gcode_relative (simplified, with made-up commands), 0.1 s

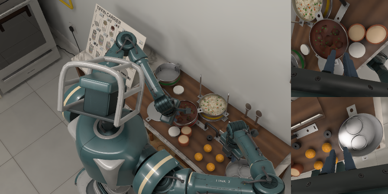R 393 -252 109, 0 0 -100, -16 -99 0, 20. L 379 55 106, 39 9 -92, -87 -31 -40, 20. Base. Camera -217 -587 1378, 36 51 -78, 74 -67 -10

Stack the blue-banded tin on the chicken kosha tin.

T2 G91 G1 X0.0 Y-3.5 Z-10.0 A0.3 B0.2 C0.0 S20.0
